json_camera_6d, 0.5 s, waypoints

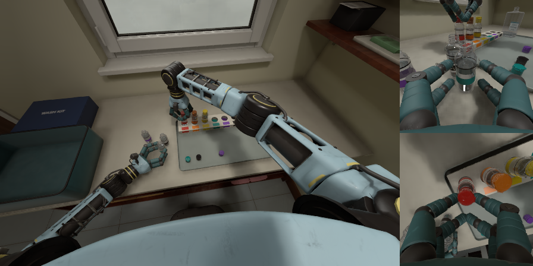R -87 -81 645, 1 55 83, 98 16 -12, 17, tips 19 -17 130, 19 17 130, -19 5 126, -19 -5 126. L -185 78 626, 62 -55 56, 78 52 -36, 40, tips 19 28 131, 19 -28 131, -19 -29 131, -19 28 131. Base. Head -8 56. Camera 604, 0 -56 -83
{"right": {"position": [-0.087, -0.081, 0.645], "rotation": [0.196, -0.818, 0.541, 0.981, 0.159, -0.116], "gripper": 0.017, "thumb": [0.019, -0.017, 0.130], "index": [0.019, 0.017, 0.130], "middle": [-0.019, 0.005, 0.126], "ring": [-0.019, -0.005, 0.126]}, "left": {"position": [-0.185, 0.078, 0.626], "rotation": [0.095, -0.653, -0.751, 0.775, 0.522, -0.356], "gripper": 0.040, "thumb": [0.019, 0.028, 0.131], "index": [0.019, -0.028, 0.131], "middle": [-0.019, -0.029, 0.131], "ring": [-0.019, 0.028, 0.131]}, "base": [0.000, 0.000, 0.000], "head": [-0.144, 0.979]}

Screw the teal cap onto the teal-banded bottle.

{"right": {"position": [-0.087, -0.076, 0.652], "rotation": [0.196, -0.818, 0.540, 0.981, 0.159, -0.115], "gripper": 0.003, "thumb": [0.019, 0.005, 0.121], "index": [0.019, -0.018, 0.109], "middle": [-0.019, -0.015, 0.114], "ring": [-0.019, 0.015, 0.113]}, "left": {"position": [-0.181, 0.075, 0.629], "rotation": [0.096, -0.654, -0.750, 0.776, 0.522, -0.355], "gripper": 0.040, "thumb": [0.018, 0.028, 0.131], "index": [0.019, -0.028, 0.131], "middle": [-0.019, -0.028, 0.131], "ring": [-0.019, 0.029, 0.130]}, "base": [0.000, 0.000, 0.000], "head": [-0.144, 0.978]}
